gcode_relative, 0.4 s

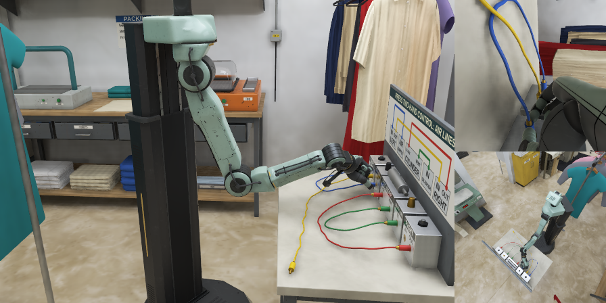R 516 472 43, 63 45 -63, -58 81 0, 2, tips 23 40 129, 25 69 131, 9 54 76, -14 52 67. Base. Camera 1097 -962 707, -64 69 -34, 74 67 -2

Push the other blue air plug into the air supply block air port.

G91 G1 X7.2 Y4.6 Z0.2 A0.0 B0.0 C0.0 S0.0
